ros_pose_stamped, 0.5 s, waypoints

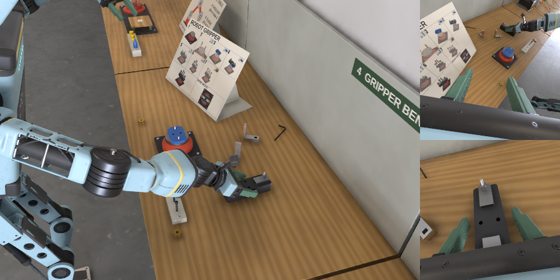R 723 -282 32, 82 8 -57, 10 -100 -1, 75. L 466 393 370, 44 -69 -57, -84 -54 0, 60. Base. Camera 345 -1103 938, 23 75 -63, 96 -29 1
right_pose: {position: {x: 0.7227, y: -0.2816, z: 0.0317}, orientation: {x: -0.886, y: -0.042, z: -0.462, w: 0.025}}
right_gripper: {position: 0.0748}
left_pose: {position: {x: 0.4664, y: 0.3930, z: 0.3698}, orientation: {x: 0.777, y: -0.427, z: 0.406, w: 0.223}}
left_gripper: {position: 0.0596}
base: {forward: 0.0000, left: 0.0000, turn_left: 0.000}

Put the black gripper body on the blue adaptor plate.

right_pose: {position: {x: 0.7224, y: -0.2814, z: 0.0313}, orientation: {x: -0.886, y: -0.038, z: -0.462, w: 0.023}}
right_gripper: {position: 0.0397}
left_pose: {position: {x: 0.4664, y: 0.3931, z: 0.3697}, orientation: {x: 0.777, y: -0.427, z: 0.405, w: 0.223}}
